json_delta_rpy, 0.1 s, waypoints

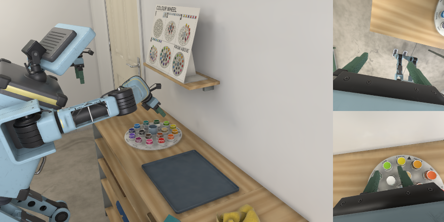R 682 29 104, 59 6 -80, 11 -99 1, 50. L 348 346 264, 0 0 -100, 0 -100 0, 110. Base. Camera 100 -1290 717, 39 83 -39, 90 -44 -4

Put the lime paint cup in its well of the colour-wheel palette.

{"right": {"position": {"x": -73.9, "y": -25.4, "z": 44.4}, "rotation": {"roll": 0.0, "pitch": 0.0, "yaw": -1.5}, "grip": 1.00}, "left": {"position": {"x": 0.0, "y": 0.0, "z": -0.1}}, "base": {"forward": -0.1, "left": 0.3, "turn_left": 0.0}}
